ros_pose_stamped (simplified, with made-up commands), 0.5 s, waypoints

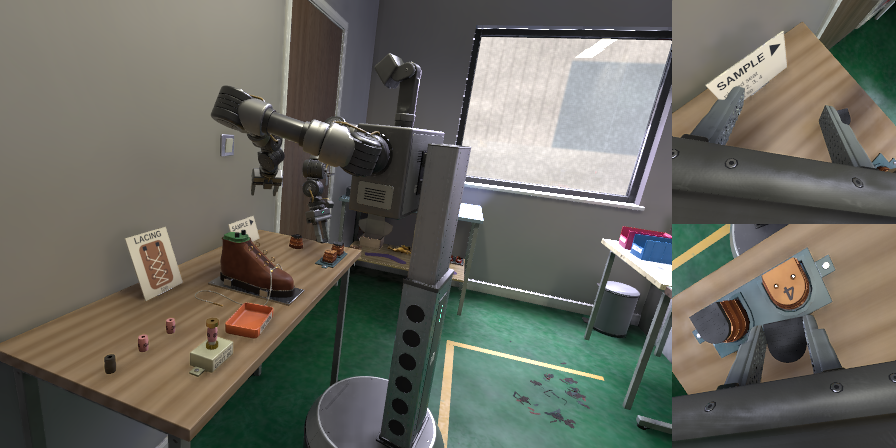R 347 -41 92, -34 2 -94, 7 100 0, 38. L 578 71 257, 51 -43 -74, -64 -77 0, 76. Base. Camera -401 1191 544, 47 -84 -26, -85 -51 9
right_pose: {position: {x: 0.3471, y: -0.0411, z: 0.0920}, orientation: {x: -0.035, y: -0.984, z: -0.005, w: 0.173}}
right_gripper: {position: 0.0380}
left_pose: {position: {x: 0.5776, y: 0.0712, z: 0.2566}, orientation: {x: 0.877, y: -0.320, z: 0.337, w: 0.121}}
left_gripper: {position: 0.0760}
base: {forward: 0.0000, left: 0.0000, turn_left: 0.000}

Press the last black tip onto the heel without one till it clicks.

right_pose: {position: {x: 0.3184, y: -0.0358, z: 0.0865}, orientation: {x: 0.097, y: -0.980, z: 0.018, w: 0.172}}
right_gripper: {position: 0.0284}
left_pose: {position: {x: 0.5775, y: 0.0714, z: 0.2566}, orientation: {x: 0.877, y: -0.320, z: 0.337, w: 0.122}}
